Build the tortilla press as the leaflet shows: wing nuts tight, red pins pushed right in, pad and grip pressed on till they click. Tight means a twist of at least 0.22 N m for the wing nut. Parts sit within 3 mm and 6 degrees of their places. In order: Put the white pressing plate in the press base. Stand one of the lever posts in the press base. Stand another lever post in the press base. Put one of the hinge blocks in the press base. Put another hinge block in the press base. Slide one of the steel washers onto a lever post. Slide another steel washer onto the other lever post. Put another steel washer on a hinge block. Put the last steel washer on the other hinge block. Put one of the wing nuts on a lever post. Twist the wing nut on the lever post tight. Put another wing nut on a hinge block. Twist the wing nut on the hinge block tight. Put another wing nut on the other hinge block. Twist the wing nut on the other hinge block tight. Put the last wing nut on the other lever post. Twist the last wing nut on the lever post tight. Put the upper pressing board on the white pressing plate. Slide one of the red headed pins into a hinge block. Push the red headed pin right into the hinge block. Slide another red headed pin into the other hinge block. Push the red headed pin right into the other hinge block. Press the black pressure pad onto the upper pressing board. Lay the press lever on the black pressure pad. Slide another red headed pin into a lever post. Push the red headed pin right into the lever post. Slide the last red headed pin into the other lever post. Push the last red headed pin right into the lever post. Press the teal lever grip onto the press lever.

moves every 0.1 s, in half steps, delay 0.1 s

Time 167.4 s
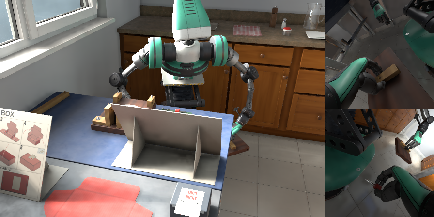C527 R499780679500600500599500514014t515533624i524562625m506562625r490543556l478542551e428690726 L604769667498600499594502535020t515470624i523435625m505435625r490457556l478458551e649688746

L450520491497516501500t505464483i497523491m500516493
L430528488497520503500t505463482i497524490
L420532487497524503500
L414534485497526503500
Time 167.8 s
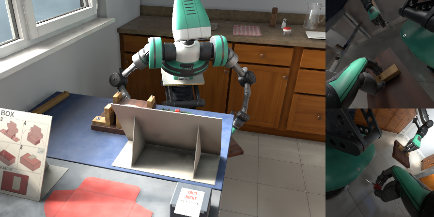C527 R499780679500600500599500514014t515533624i523562625m506562625r490543556l478542551e428690726 L591776665497600498598504521020t516470624i524435625m506435625r490457556l478458551e642696740

L412536484497526503500
L413536483496526505500
L414534485498526506500
L414534485499524504500
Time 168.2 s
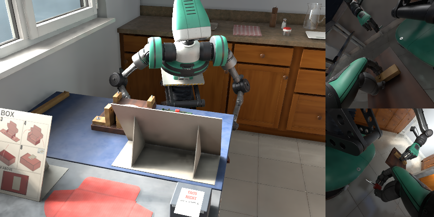C527 R499780679500600500599500514014t515533624i523562625m506562625r490543556l478542551e428690726 L572785661494600497600506501020t515470624i524435625m506435625r490457556l478458551e630705729

L414534485499524504500
L416534486496524505500
L421536490496520505500
L428536494499514504500
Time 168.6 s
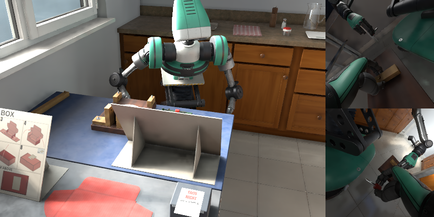C527 R499780679500600500599500514014t515533624i523562625m506562625r490543556l478542551e428690726 L553793658490599496598509484020t515470624i524436625m506435625r490457556l478458551e616710718

L437536499499510502500
L444538504
L451538508
L455534508
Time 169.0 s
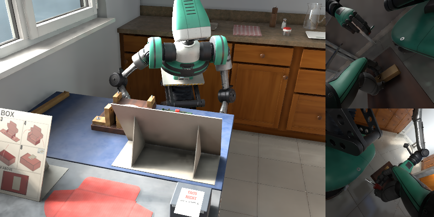C527 R499780679500600500599500514014t515533624i523562625m506562625r490543556l478542551e428690726 L541803658490599497597509480020t515470624i524435625m506435625r490457556l478458551e603711712

L462528506
L473516503
L487506502
L495500502
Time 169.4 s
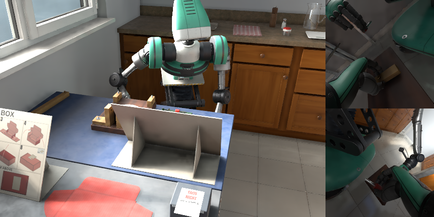C527 R499780679500600500599500514014t515533624i523562625m506562625r490543556l478542551e428690726 L534808659490599497598509480020t515470624i524435625m506435625r490457556l478458551e596711709

hold
L500496500
hold
hold
